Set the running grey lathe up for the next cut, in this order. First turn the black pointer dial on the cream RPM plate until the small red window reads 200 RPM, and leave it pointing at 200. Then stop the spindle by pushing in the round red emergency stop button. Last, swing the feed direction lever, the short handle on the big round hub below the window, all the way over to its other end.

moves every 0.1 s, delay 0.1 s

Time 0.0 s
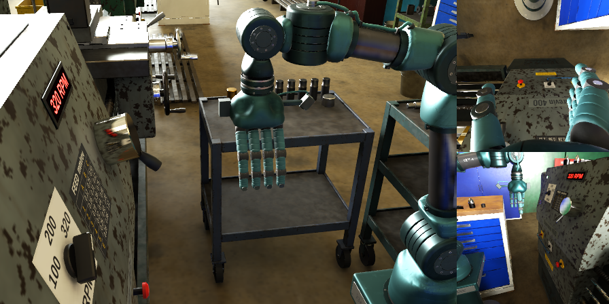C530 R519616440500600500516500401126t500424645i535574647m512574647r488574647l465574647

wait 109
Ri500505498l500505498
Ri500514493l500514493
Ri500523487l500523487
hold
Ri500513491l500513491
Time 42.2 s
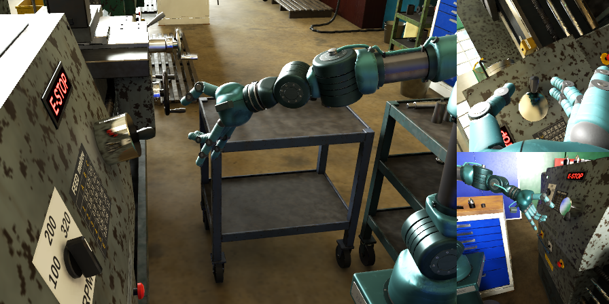C530 R487611477416545531530586458061t500459644i535599632m512538647r488538647l465599632

Ri500504496l500504496
hold
Ri500502498l500502498
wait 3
Ri500503498l500503498
hold
Ri500504496l500504496
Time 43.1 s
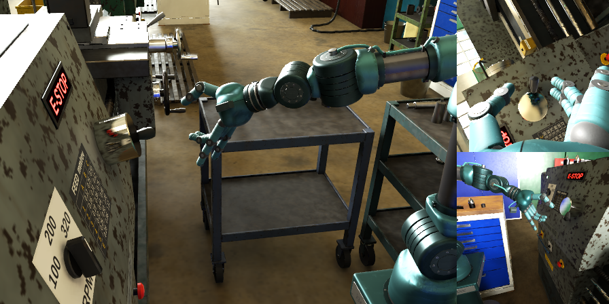C530 R487611477416545531530586458061t500459644i535599633m512539647r488539647l465599633

Ri500503497l500503497
hold
hold
Ri500501499l500501499
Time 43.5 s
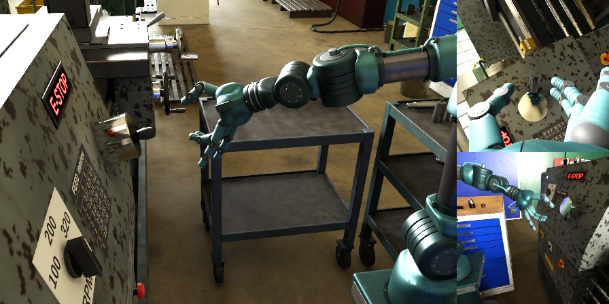C530 R487611477416545531530586458061t500459644i535602630m512539647r488539647l465602630

hold
hold
hold
hold
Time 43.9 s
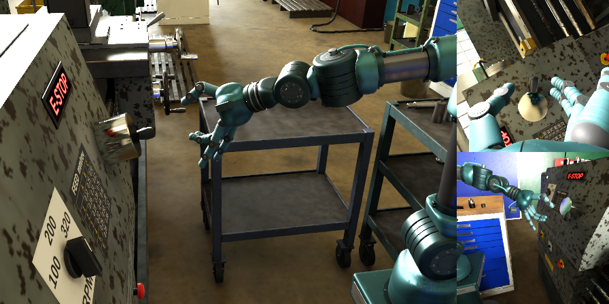C530 R487611477416545531530586458061t500459644i535602630m512539647r488539647l465602630

done
